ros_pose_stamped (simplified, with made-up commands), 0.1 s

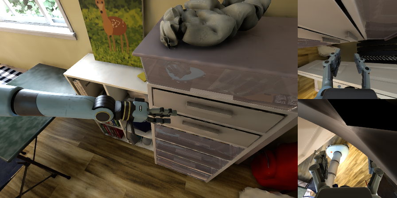R 515 -241 1100, 0 0 -100, 0 -100 0, 104. L 415 390 1046, 93 -14 -35, 29 -33 90, 40. Camera 297 138 1448, 11 66 -75, 97 -24 -7
right_pose: {position: {x: 0.5155, y: -0.2410, z: 1.0995}, orientation: {x: 1.000, y: 0.000, z: 0.000, w: 0.000}}
right_gripper: {position: 0.1040}
left_pose: {position: {x: 0.4149, y: 0.3897, z: 1.0463}, orientation: {x: 0.693, y: 0.442, z: 0.428, w: 0.376}}
left_gripper: {position: 0.0398}

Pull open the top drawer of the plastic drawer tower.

right_pose: {position: {x: 0.5155, y: -0.2409, z: 1.0994}, orientation: {x: 1.000, y: 0.000, z: 0.000, w: 0.000}}
left_pose: {position: {x: 0.4199, y: 0.3913, z: 1.0419}, orientation: {x: 0.630, y: 0.474, z: 0.465, w: 0.402}}
